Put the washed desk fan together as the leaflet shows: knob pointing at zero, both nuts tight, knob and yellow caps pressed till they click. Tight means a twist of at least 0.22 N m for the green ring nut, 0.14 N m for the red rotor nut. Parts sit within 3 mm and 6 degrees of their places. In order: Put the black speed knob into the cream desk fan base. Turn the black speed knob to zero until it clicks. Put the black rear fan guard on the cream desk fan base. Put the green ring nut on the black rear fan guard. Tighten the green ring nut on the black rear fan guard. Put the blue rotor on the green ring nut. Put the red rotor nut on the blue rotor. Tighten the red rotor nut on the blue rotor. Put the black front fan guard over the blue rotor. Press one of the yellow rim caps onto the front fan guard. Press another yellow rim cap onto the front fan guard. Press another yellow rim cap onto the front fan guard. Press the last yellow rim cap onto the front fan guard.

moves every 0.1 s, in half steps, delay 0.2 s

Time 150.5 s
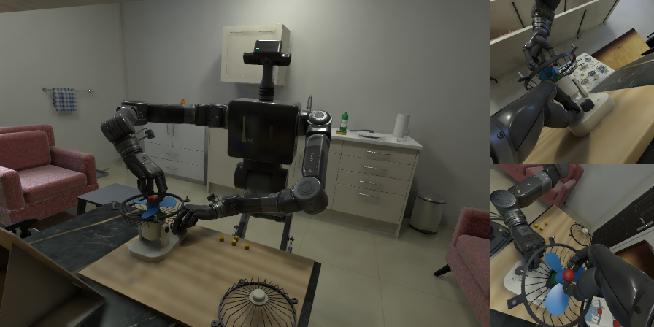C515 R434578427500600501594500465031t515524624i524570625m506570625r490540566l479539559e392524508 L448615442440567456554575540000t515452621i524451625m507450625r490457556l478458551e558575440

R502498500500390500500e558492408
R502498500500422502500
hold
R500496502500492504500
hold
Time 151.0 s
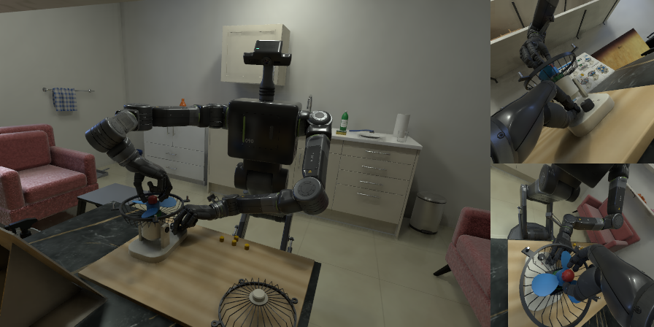C515 R435578427501600500589499545031t515524624i524570625m506570625r490540566l479539559e404526488 L448615442440567456554575540000t515452621i524451625m507450625r490457556l478458551e558575439

hold
Rt500504500i500496500m500496500
R502498500500502500500
R502498502500504500500t500504500i500496500m500496500
Rt500504500i500495500m500496500
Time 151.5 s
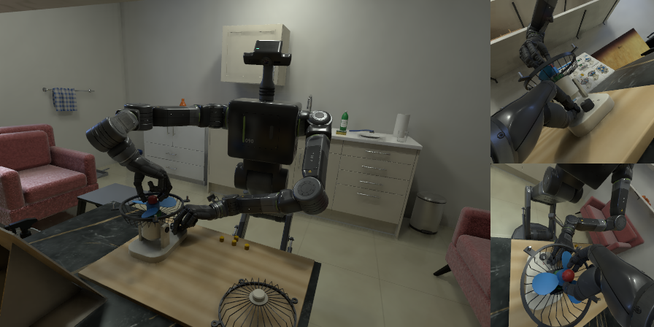C515 R435578427500600500589500546027t515526624i524568625m506568625r490540566l479539559e405526487 L448615442440567456554575540000t515452621i524451625m507450625r490457556l478458551e558575439

R502498502500504500500t500499500i499500500m500496500
Ri500501500m500496500
R502498502500504500500t501506498i499496499m500499499
R502498502500510500500t502517496i499491498m500494497r500500497l500501498
R500498500500530502500t502517496i499491498l501500497
